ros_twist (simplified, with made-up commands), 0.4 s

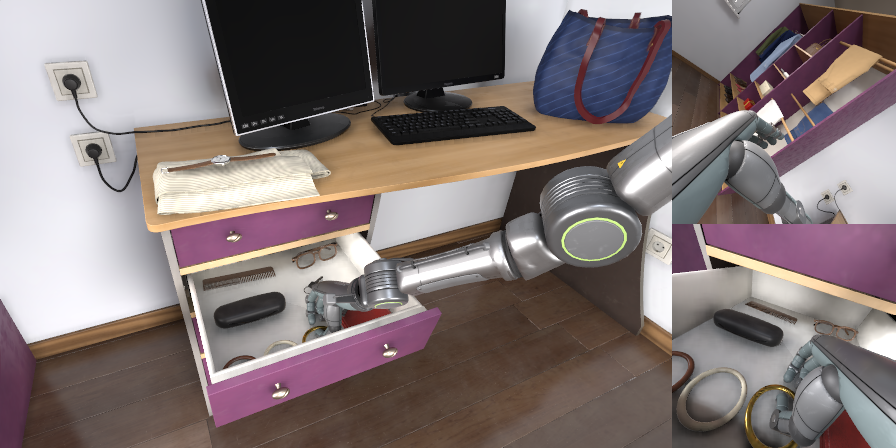R 679 -304 477, 24 24 -94, 71 -71 0, 9, tips 21 37 128, 21 75 130, 8 52 88, -12 48 78, -25 46 71. L 665 368 968, 54 -84 -7, -84 -54 3, 114, tips 18 13 147, 25 -124 148, 5 -124 149, -15 -125 145, -33 -123 122. Camera 436 261 1169, 28 -78 -56, -94 -35 3

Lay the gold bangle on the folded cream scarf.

right_twist: {linear: {x: 0.000, y: 0.000, z: 0.000}, angular: {x: 0.00, y: 0.00, z: 0.00}}
right_gripper: {position: 0.005}
right_thumb: {thumb_x: 0.001, thumb_y: 0.008, thumb_z: 0.000}
right_index: {index_x: 0.002, index_y: -0.011, index_z: 0.000}
right_middle: {middle_x: 0.000, middle_y: 0.000, middle_z: 0.000}
right_ring: {ring_x: 0.000, ring_y: 0.000, ring_z: 0.000}
right_little: {little_x: 0.000, little_y: 0.000, little_z: 0.000}
left_twist: {linear: {x: 0.000, y: 0.000, z: 0.000}, angular: {x: 0.00, y: 0.00, z: 0.00}}
left_gripper: {position: 0.114}
left_thumb: {thumb_x: 0.000, thumb_y: 0.000, thumb_z: 0.000}
left_index: {index_x: 0.000, index_y: 0.000, index_z: 0.000}
left_middle: {middle_x: 0.000, middle_y: 0.000, middle_z: 0.000}
left_ring: {ring_x: 0.000, ring_y: 0.000, ring_z: 0.000}
left_little: {little_x: 0.000, little_y: 0.000, little_z: 0.000}
